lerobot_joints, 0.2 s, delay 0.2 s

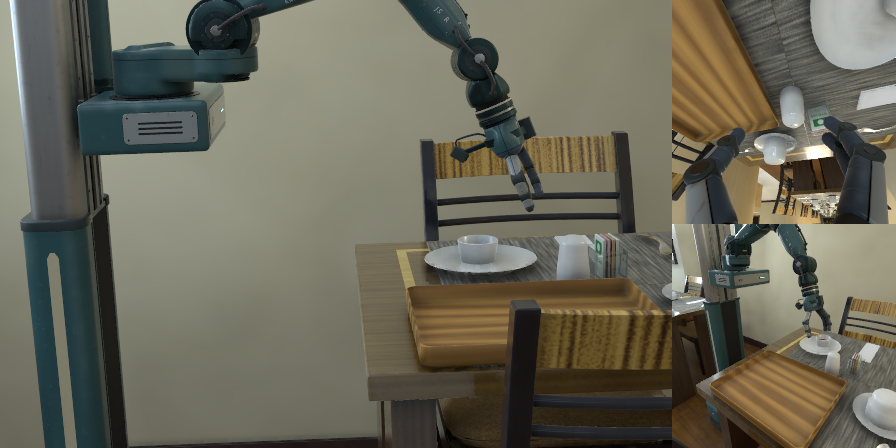R joints 28 -23 57 85 -11 17 -72, 648 -122 153, 36 -9 -93, 24 97 0, 79, tips 0 -47 122, 10 46 123, -10 46 123. Torso joints 767. Camera 350 -1763 495, 0 98 -22, 100 -1 -4
{"j1.pos": 28.0, "j2.pos": -22.5, "j3.pos": 57.3, "j4.pos": 84.8, "j5.pos": -11.1, "j6.pos": 16.6, "j7.pos": -71.5, "grip.pos": 74, "thumb_x.pos": 0.0, "thumb_y.pos": -47.1, "thumb_z.pos": 122.3, "index_x.pos": 9.7, "index_y.pos": 45.9, "index_z.pos": 123.2, "middle_x.pos": -9.7, "middle_y.pos": 45.9, "middle_z.pos": 123.2, "t1.pos": 766.6}

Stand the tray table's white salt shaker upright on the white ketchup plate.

{"j1.pos": 23.7, "j2.pos": -19.6, "j3.pos": 62.5, "j4.pos": 75.4, "j5.pos": -13.0, "j6.pos": 19.0, "j7.pos": -67.6, "grip.pos": 74, "thumb_x.pos": 0.0, "thumb_y.pos": -47.0, "thumb_z.pos": 122.3, "index_x.pos": 9.7, "index_y.pos": 45.6, "index_z.pos": 123.2, "middle_x.pos": -9.7, "middle_y.pos": 45.6, "middle_z.pos": 123.2, "t1.pos": 766.6}
